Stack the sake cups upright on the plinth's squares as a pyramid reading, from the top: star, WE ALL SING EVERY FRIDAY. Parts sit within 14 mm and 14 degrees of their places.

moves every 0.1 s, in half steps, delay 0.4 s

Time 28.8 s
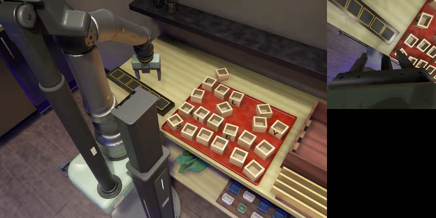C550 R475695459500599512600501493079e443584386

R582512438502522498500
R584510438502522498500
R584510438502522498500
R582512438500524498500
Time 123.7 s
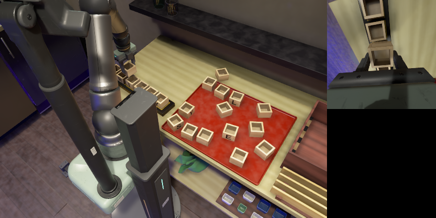C550 R440722511501600500572500569056e441599448

R502516498498500500500
R504532496
R504530498e506514519
R502520500500500498500e505510513
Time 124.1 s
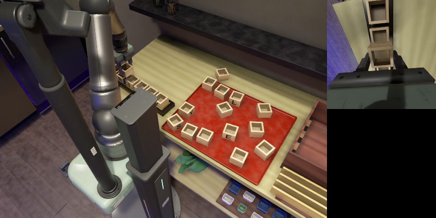C550 R437724512500600501569500573056e441600449

R500510500
R500506500500500500518
hold
hold
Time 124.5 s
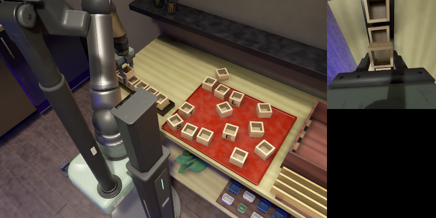C550 R438729512500600500569500572056e441602452

hold
hold
hold
R500474500
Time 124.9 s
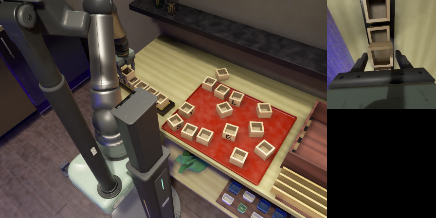C550 R438731512500600500569500573074e442603454

R504448496
R524438480500498500500
R548442464500496500500
R567462450500496500500
R578484441500494500510
R584496440500494500500
